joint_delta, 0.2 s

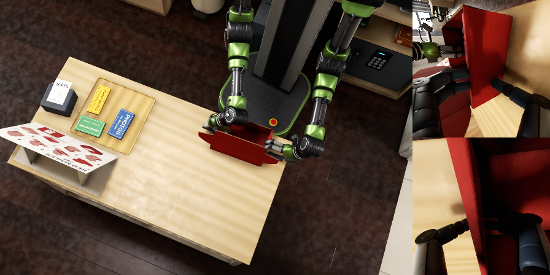R joints -29 24 54 -38 -88 -64, 562 -33 784, 9 4 -99, -18 98 2, 7, tips 0 -14 126, 12 10 128, -12 10 129. L joints 17 6 77 19 -80 -101, 524 194 825, 20 -83 -52, 0 53 -85, 32, tips 0 24 130, 12 -27 131, -12 -24 131. Torso joints 703. Base. Camera 1128 228 2548, -28 -16 -95, -52 85 1

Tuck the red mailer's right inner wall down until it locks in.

R504494514518505490507t500497500i500505500m500505500 L498500492496508500484t500500499i500514497m500507498 B500500500
